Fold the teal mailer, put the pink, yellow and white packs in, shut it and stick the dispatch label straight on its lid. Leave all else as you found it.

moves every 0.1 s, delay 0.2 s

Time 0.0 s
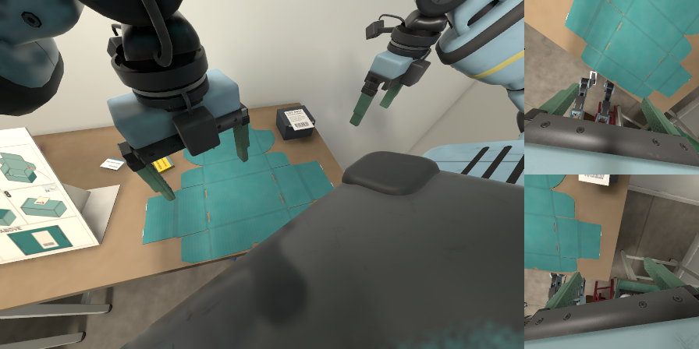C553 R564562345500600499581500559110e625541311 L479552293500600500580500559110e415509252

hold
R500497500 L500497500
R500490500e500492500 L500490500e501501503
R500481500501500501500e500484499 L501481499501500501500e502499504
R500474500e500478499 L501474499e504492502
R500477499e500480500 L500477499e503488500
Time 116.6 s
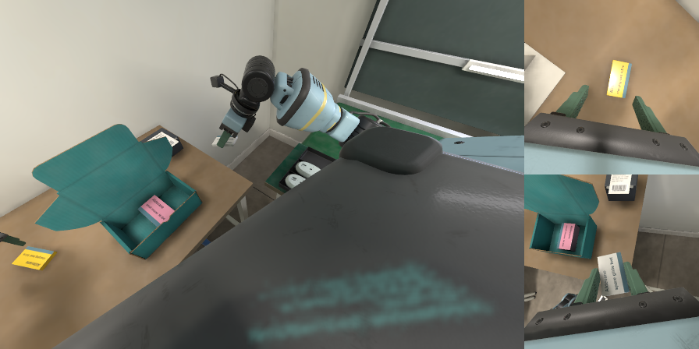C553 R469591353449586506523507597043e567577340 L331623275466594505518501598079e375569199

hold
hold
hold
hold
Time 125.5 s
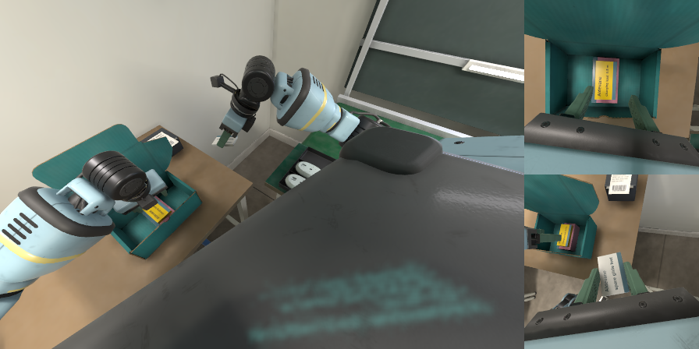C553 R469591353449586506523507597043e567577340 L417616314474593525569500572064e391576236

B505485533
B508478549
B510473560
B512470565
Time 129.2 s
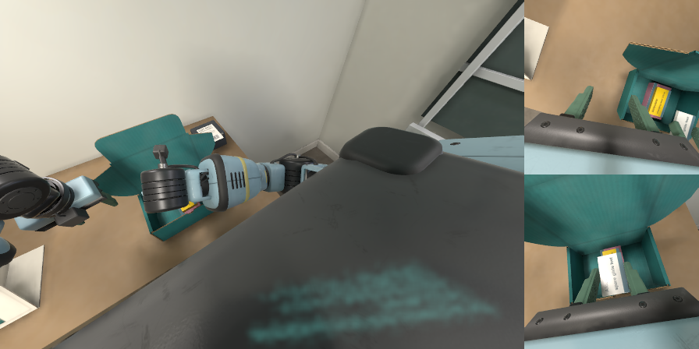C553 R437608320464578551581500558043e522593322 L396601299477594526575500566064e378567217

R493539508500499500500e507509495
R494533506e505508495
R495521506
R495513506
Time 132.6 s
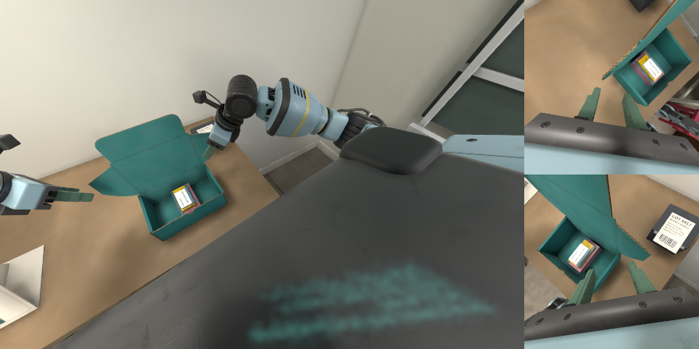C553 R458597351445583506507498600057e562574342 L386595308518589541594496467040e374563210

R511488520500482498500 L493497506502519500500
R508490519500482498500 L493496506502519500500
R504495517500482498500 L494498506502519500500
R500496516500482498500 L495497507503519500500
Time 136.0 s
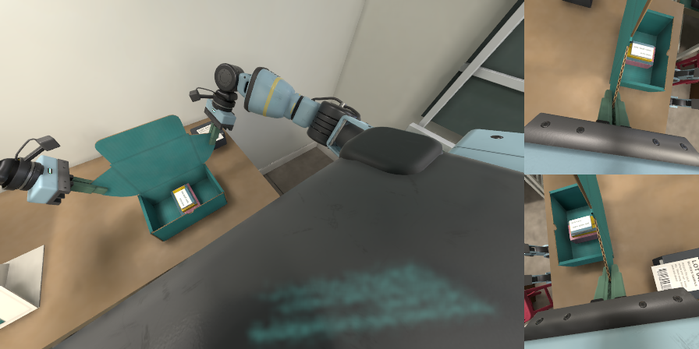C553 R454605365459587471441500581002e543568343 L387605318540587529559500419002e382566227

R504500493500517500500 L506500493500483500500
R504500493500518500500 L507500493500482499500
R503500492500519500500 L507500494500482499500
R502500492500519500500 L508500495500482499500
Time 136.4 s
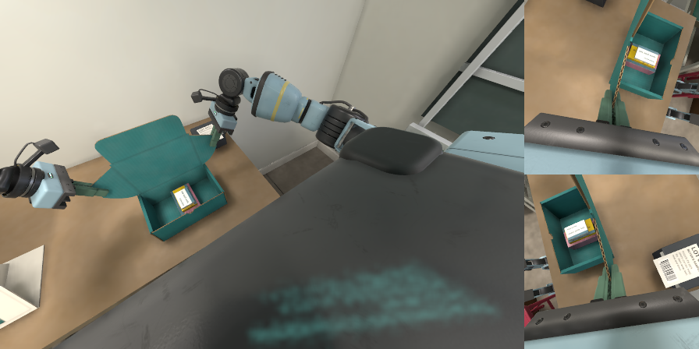C553 R455605363454586480458499591002e549571343 L389605316533587537574501432002e379567221

R502500492500519500500 L508500495500481499500
R502500491500519500500 L509500496500481499500
R501500491500519500500 L509500497500482499500
R500500491499519500500 L509500497500482499500
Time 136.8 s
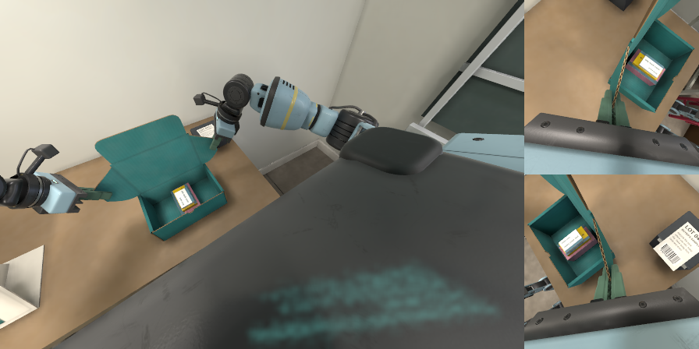C553 R456605359449586494485499599002e557573342 L392605313521586546590501456002e377569213

R499500491499518499500 L509501497500481499500
R499500491499518500500 L509501498500481499500
R498501491500519500500e497502499 L509500499499482500500
R497501491500519500500 L509500500499482500500
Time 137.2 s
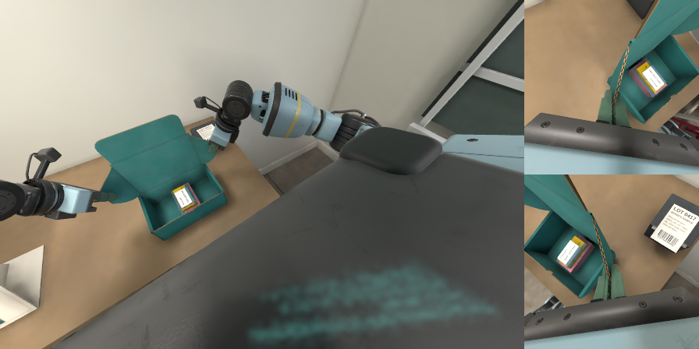C553 R456605356449586506510499599002e559575342 L395605312510586550598501479002e377570210

R497500491500519500500 L509501500500481500500
R497501491500519500500 L509501500501481500500
R497501491501518501500 L510501500501482500500
R497501491501518502500 L510502500502482501500
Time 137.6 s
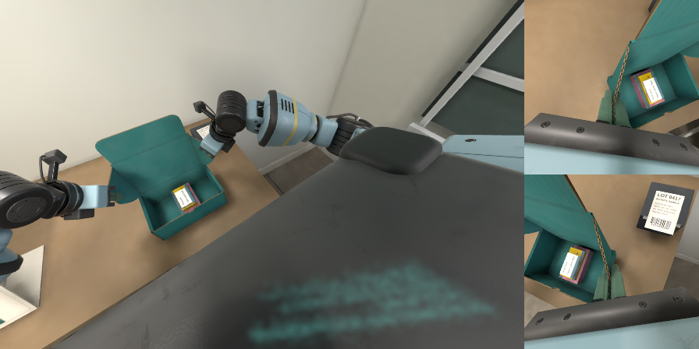C553 R455605351453586522541499591002e557577341 L400605312493586551599501511002e378572213

R496502491502518503500 L510503500503482501500e507506510
R496503491504518504500 L510503500505483502500
R497503491505517505500 L510504500506483502500
R497504491505517506500 L510505500506483502500
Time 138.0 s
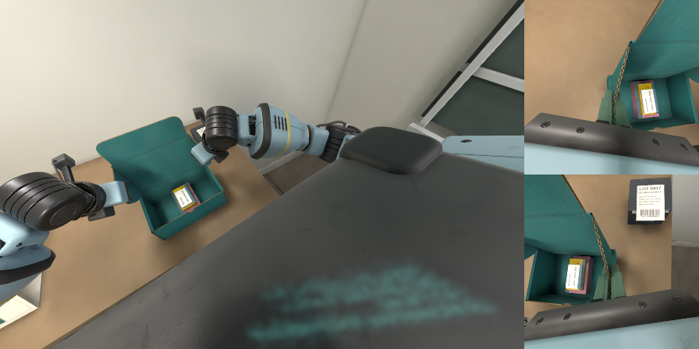C553 R454606347458583537565499576002e551581339 L404606313478584550593502538002e381576218

R497504492507516508500 L509504500507485502500
R498505493509514509500 L508505499508486503500
R500506493511510510500 L507507498509489504500
R501507494513507511500 L506508497509493504500
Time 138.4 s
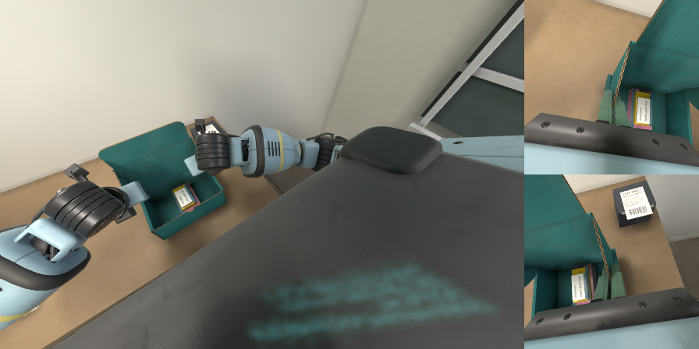C553 R452608344461575554581501558003e546587335 L408608313462576552581500559002e386581222

R502507495515505511500e508513492 L505508495509496505500
R503508495516503511500e510511493 L504509495510497506500e502509492
R504508496517500510500 L503509494509500506500
R505508497518498509500 L501509494508502507500
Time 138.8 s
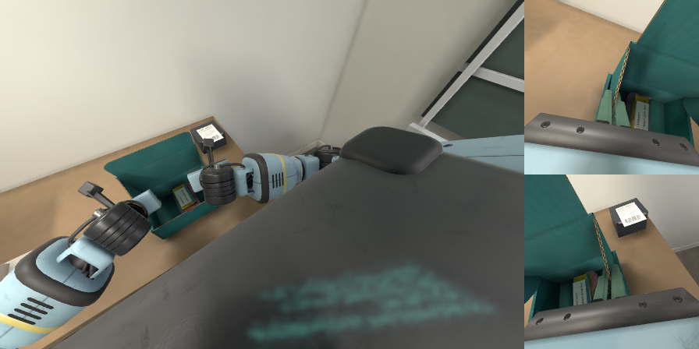C553 R453611341456556570586504551003e547593331 L411611311451564559575497566003e389587221

R506508498518496508500 L500509494508504508500
R506509499517495507500 L499510494507505508500
R505508499515496505500 L499509495505504507500
R504506499512497504500e508501498 L499507496504503506500
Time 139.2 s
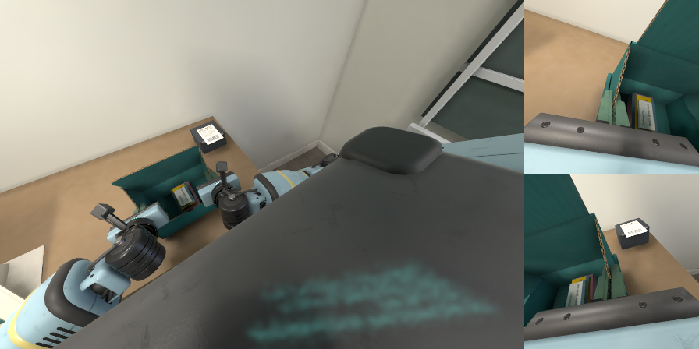C553 R455614339446531578583503556003e554597328 L412615309447548570579498561003e389590215

R502504500507498502500 L499504497502502503500
hold
hold
L500500499499500499540
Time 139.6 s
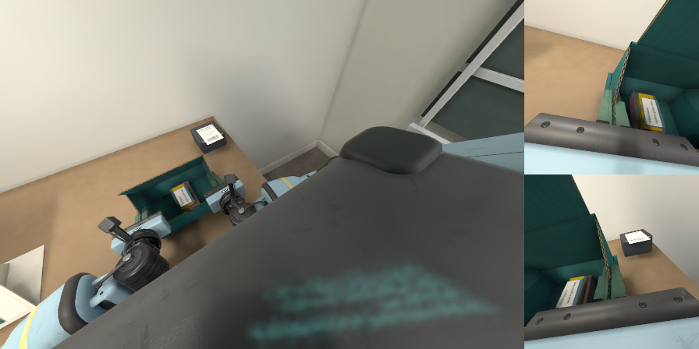C553 R456616339441518578580499561002e559597327 L411617308447539575582501557002e389591210

L500500499499500499540
L500500500499500499540
L500500501499500500540
L500500501500500500500
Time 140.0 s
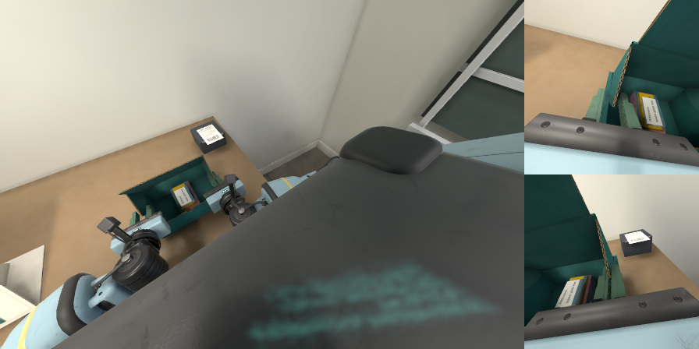C553 R456617339441518579580499560002e559598327 L411617307447540575582501558034e388591210

hold
L501499498
L507495490
L512489481e498499496
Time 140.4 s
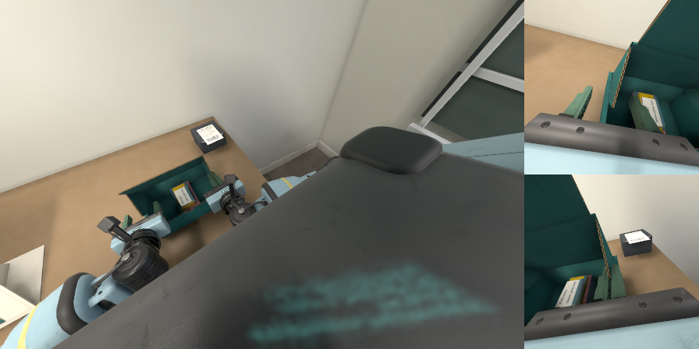C553 R456617339441518579580499560002e559597327 L411617308447540574582501558066e389591210

L513485476499501500500
L508482476497504501500
L494481480494509503500
L479480484491513504500
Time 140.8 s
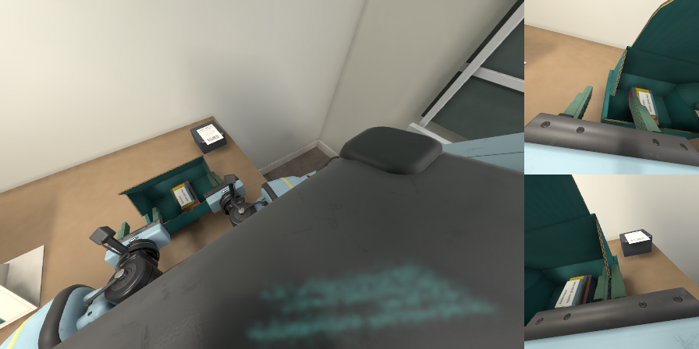C553 R456617339441518579580499560002e559598327 L416612299448541575583502556066e387591208

L474479487489515504500
L475478490489515504500e476454469
L480478497490515504500e482456477
L485478504489516504500e487462487
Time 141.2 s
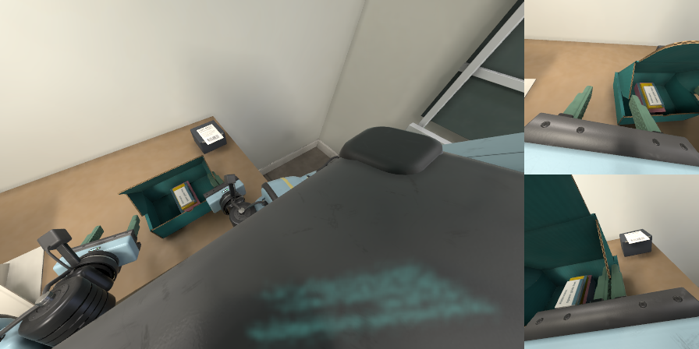C553 R456617339441518579580499560002e559597327 L408603292460549577591514538066e378578196

L491477511489516504500
L494477515489515504500
L496476517489515504500
L496477518489516504500
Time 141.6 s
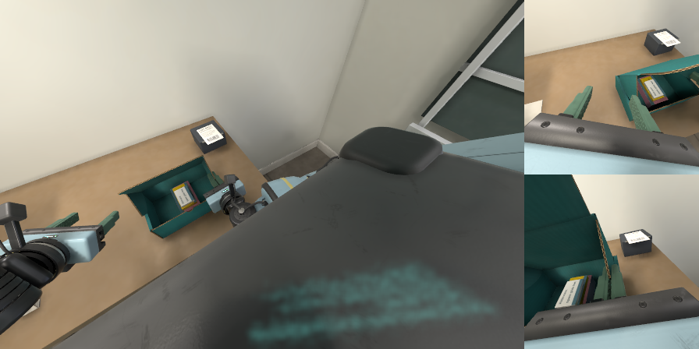C553 R456616339441518579580499560002e559598327 L402594294474558577596522516066e372561190

L497478518490516504500
L499479517490515504500
L505482517489515504500
L510486518489516504500
